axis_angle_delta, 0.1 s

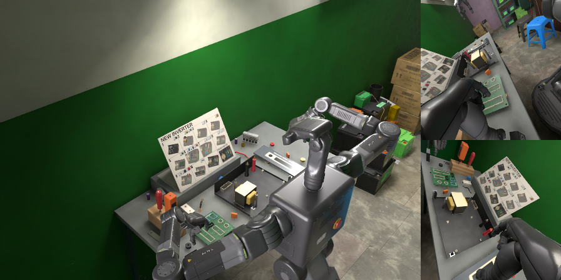R 354 -440 273, 0 0 -100, 76 65 0, 49, tips 15 3 124, 15 90 125, 6 44 75, -10 40 66, -22 39 59. L 337 212 113, -8 -10 -99, -16 98 -9, 49, tips 15 -3 124, 15 -91 125, 6 -43 74, -10 -40 66, -21 -39 60. Base. Camera -497 940 1375, 59 -56 -57, -69 -72 -1

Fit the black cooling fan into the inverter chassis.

right position: 0.0 0.0 0.0; gripper: 4.9; thumb: 0.0 0.0 0.0; index: 0.0 0.0 0.0; middle: 0.0 0.0 0.0; ring: 0.0 0.0 0.0; little: 0.0 0.0 0.0
left position: -0.6 3.3 -0.3; rotation: 0.31 -0.29 -0.91 8.5; gripper: 4.8; thumb: 0.0 0.0 0.0; index: 0.0 0.0 0.0; middle: 0.0 0.0 0.0; ring: 0.0 0.0 0.0; little: 0.0 0.0 0.0
base: 0.0 0.0 0.0
